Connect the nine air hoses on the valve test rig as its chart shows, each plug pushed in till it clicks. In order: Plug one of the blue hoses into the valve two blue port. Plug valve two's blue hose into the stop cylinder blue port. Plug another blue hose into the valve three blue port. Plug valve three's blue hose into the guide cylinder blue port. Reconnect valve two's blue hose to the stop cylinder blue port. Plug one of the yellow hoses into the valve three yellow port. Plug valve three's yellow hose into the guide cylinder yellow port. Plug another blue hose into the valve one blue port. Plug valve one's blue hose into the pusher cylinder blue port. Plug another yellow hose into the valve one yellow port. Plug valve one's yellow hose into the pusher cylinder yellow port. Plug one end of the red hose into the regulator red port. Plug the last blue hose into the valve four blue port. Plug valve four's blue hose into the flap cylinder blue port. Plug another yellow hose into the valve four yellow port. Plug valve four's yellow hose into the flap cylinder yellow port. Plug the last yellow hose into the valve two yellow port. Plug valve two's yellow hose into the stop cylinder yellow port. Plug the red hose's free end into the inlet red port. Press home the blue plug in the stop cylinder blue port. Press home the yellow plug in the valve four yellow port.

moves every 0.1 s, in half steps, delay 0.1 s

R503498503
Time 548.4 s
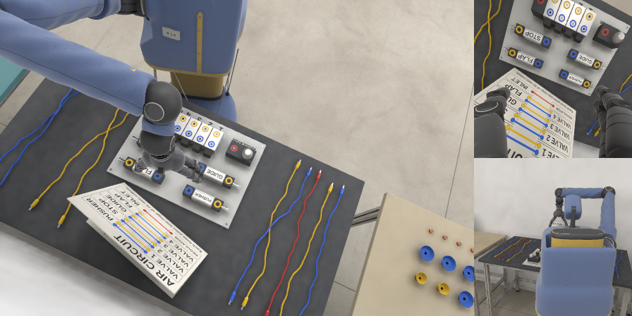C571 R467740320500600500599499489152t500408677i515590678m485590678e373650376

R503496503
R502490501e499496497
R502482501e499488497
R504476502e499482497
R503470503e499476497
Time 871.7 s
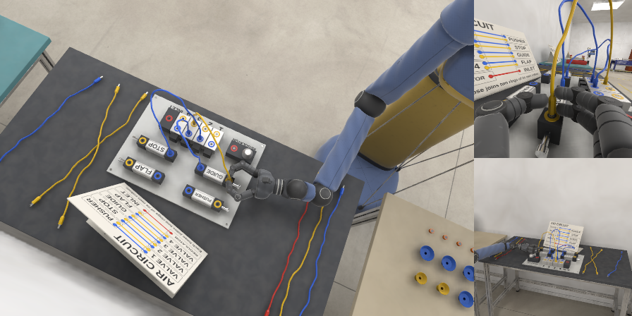C571 R515793331402509518518500598010t500480659i515510660m485516660e660774405

Rt500504499i500498499m500497499
Rt500509496i500495496m500493497
Rt500510495i500495496m500492497
Rt500511494i500493495m500492496
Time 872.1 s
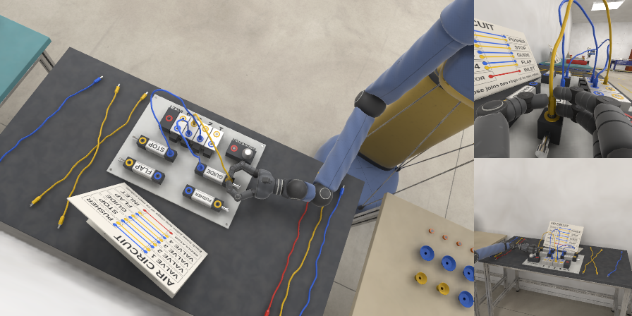C571 R515793330402508518518500598007t500482658i515509660m485515660e660774405

Rt500512494i500491496m500490496
Rt500513493i500491495m500490495
hold
Ri500490495m500489495
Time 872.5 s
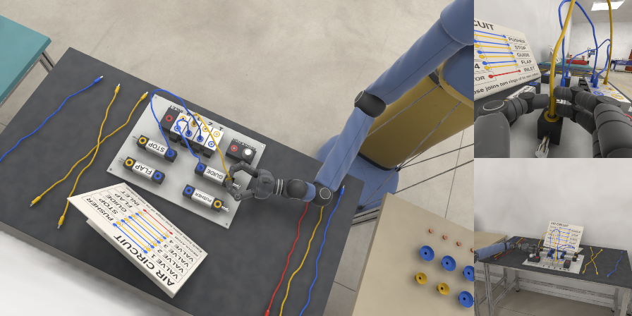C571 R515793331402509518518500598006t500483658i515509660m485514660e660774405

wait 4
R502504501
R502510501
R503516499t500514492i500489494m500488494
R504518500t500516491i500487493m500487493
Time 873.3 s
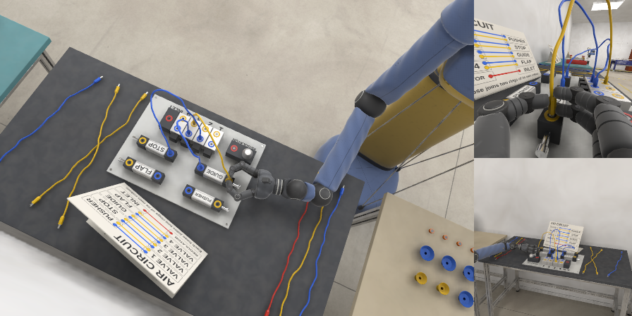C571 R515793330402508518518501598006t500484658i515509660m485514660e660773404

R504518502t500517490i500486492m500485493
hold
hold
R502508501
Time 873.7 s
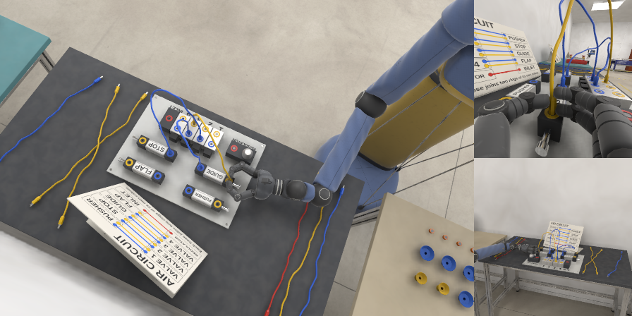C571 R515794330402509518518500598005t500484658i515509660m485514660e660773404

R502502501
R502496501
R502492501
R504490502
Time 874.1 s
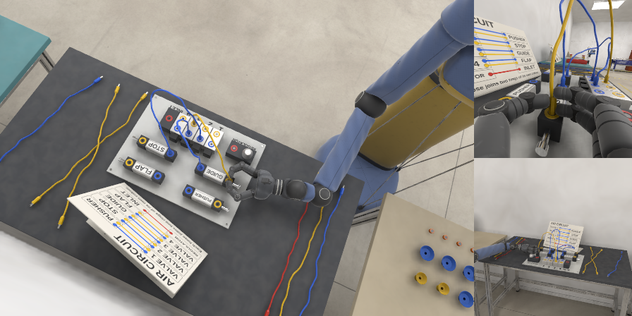C571 R515794330402509518518500598005t500484658i515509660m485514660e660774404

hold
hold
R502496501
R502500501
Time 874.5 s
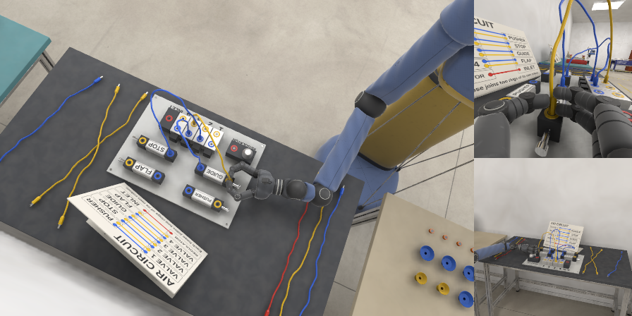C571 R516794331402508518518500598005t500484658i515508660m485514660e660774405

hold
R502498501i500486492m500485492
Rt500511493i500492495m500491495
Rt500500498i500505499m500501498
Rt500493501i500513500m500508500
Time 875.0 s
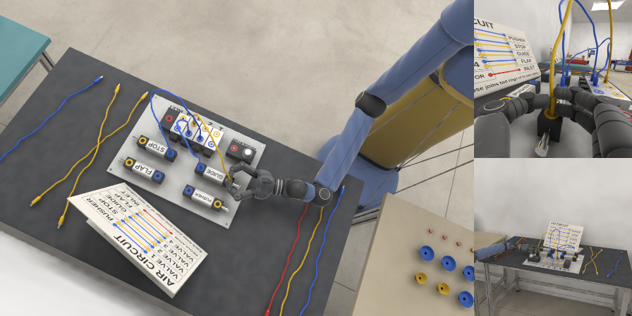C571 R516794331402509518518500598005t500484658i515509660m485514660e660774404

Rt500492502i500514501m500509501
Rt500492502i500511501m500509501
Rt500497500i500504501m500507501
hold
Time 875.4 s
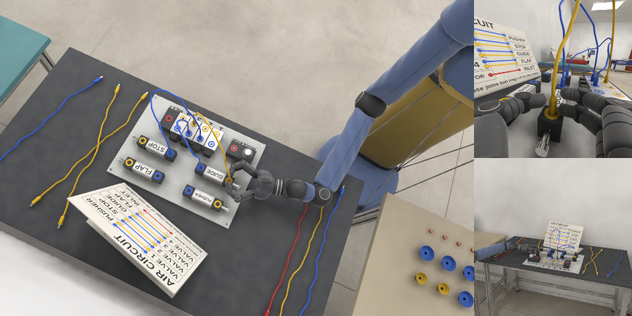C571 R515794330402509518518500598025t500476659i515523660m485522660e660774404

R504496500t500500499i500501500m500504501
R512490498
R523484497m500501500
R542476494m500498500e516504504
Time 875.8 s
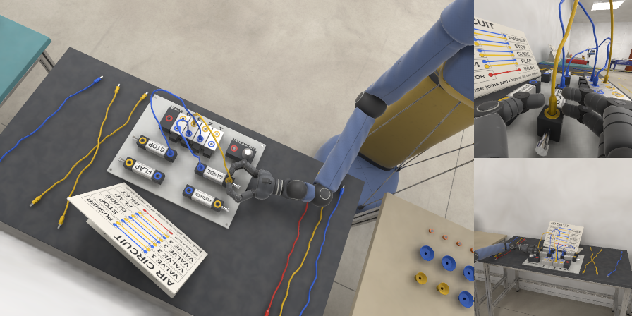C571 R517793330402509518518500598027t500475658i515524660m485527661e661774405

R559470490m500497500e524504506
R573464487e557508494
R579458488t500495501i500504500m500503500e579508481
R575456492t500488502i500513503m500512503e569506490
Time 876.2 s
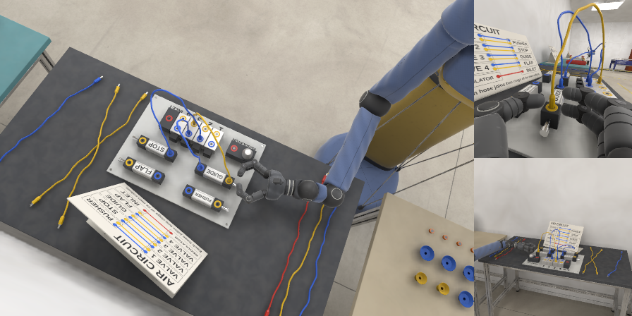C571 R529787328402509518518500598027t500475658i515524660m485524661e673776404

R566460498499496502500t500486505i500514506m500514506e568504503
R569466501496484500500m500510505e581506540
R584474503490472498500t500496503
R591480501487464499500t500499501
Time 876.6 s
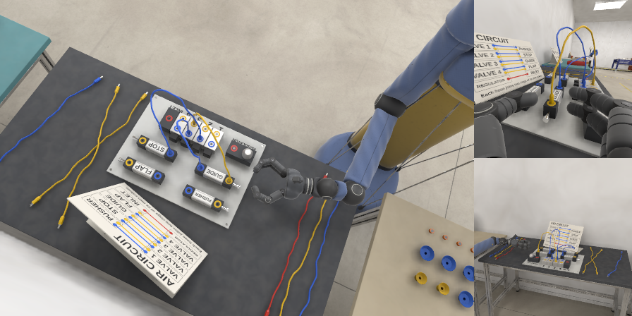C571 R544780327401511511511502599054t500461663i515538666m485538666e689777413

R594486498487462499500
R591496495490464493500
R589500494493466486500t500499500e525484617
R586502493497468477500t500499501e519482599
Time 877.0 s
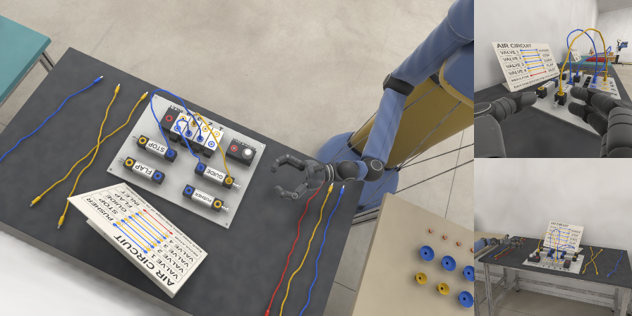C571 R563778326402515485486511598055t500461664i515538666m485538666e698775437

R581504493499472471500e518482581
R577506491502474468500e515486563
R575508492504476469500e510488554
R572508494507476468500e506490544
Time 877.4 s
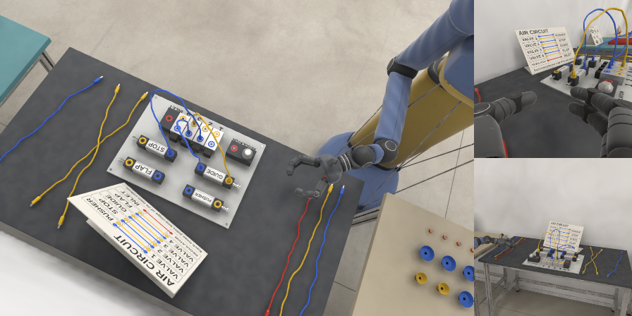C571 R579780324412534467471515594056t500460665i515539666m485538666e702772450

R568508494510476467500e498490536
R563508494513478469500e489492526
R559510494515478469500e481496518
R554510495517476470500e476500511
